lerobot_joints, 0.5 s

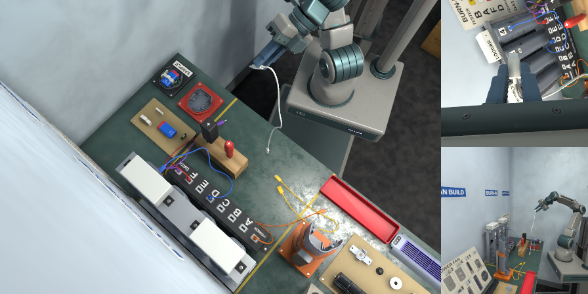R joints -40 -52 -22 122 -60 78 -25, 300 -192 519, 61 -47 -64, -40 51 -76, 15. Torso joints 464. Camera 804 -52 1351, -30 -17 -94, -37 93 -5
{"j1.pos": -39.6, "j2.pos": -51.7, "j3.pos": -22.2, "j4.pos": 121.9, "j5.pos": -59.6, "j6.pos": 78.2, "j7.pos": -25.0, "grip.pos": 14, "t1.pos": 463.9}

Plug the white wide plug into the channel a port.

{"j1.pos": -39.6, "j2.pos": -51.7, "j3.pos": -22.2, "j4.pos": 121.9, "j5.pos": -59.6, "j6.pos": 78.2, "j7.pos": -25.0, "grip.pos": 0, "t1.pos": 463.9}
